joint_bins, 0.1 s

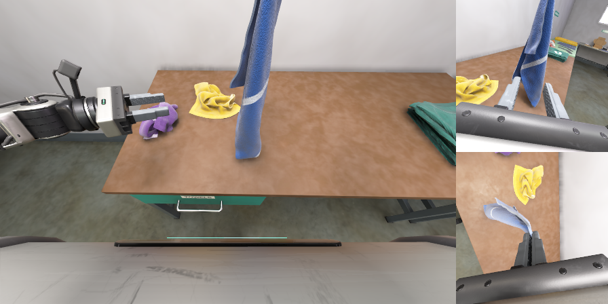R joints 148 20 -118 79 -55 80 134, 492 -87 1347, 44 6 -90, 89 9 45, 3. L joints 78 83 -101 123 2 25 -112, 401 161 1088, 40 -90 -17, -91 -41 0, 42. Torso joints 479. Base. Head 0 58. Camera 109 0 1338, 53 0 -85, 0 -100 0

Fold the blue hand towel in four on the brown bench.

128 128 128 128 128 128 128 1 128 128 128 128 128 128 128 97 128 128 128 128 128 128
